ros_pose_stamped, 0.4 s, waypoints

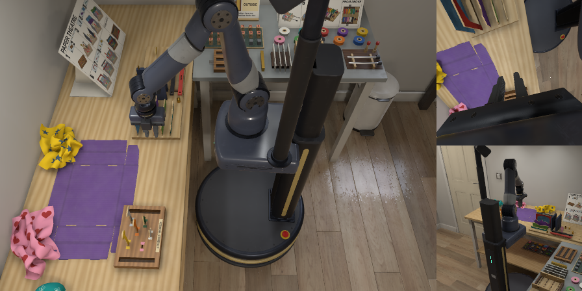R 394 120 216, 1 1 -100, -100 -5 -1, 22. Base. Camera 104 876 1293, 4 -56 -83, -100 -7 0
pose: {position: {x: 0.3944, y: 0.1201, z: 0.2163}, orientation: {x: -0.726, y: 0.687, z: 0.000, w: 0.008}}
gripper: {position: 0.0218}
base: {forward: 0.0000, left: 0.0000, turn_left: 0.000}

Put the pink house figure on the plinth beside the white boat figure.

pose: {position: {x: 0.4059, y: -0.0274, z: 0.2356}, orientation: {x: -0.727, y: 0.686, z: -0.003, w: 0.005}}
base: {forward: 0.0001, left: -0.0002, turn_left: 0.000}
